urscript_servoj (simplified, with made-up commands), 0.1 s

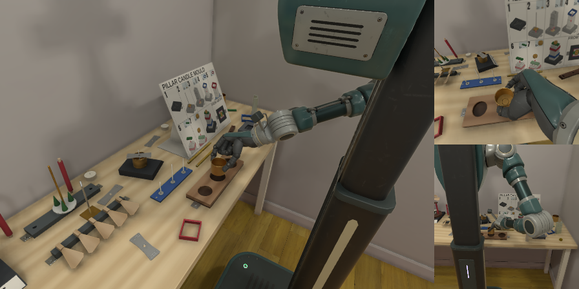R joints -42 26 -23 117 -34 -22 99, 263 -66 68, 26 59 -76, 92 -39 0, 29, tips 15 15 124, 15 73 125, 6 45 62, -10 43 56, -22 42 51. Torso joints 785. Base. Camera 0 478 530, 38 -75 -55, -87 -48 5
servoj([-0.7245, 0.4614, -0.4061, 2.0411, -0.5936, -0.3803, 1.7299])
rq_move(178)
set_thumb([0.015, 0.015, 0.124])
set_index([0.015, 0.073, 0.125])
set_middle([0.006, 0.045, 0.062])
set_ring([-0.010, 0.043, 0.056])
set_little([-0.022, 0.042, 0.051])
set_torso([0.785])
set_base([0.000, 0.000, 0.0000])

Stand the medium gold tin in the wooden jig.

servoj([-0.7224, 0.4532, -0.4034, 2.0270, -0.5979, -0.3692, 1.7304])
rq_move(218)
set_thumb([0.016, 0.027, 0.123])
set_index([0.016, 0.062, 0.123])
set_middle([0.006, 0.044, 0.063])
set_ring([-0.010, 0.044, 0.055])
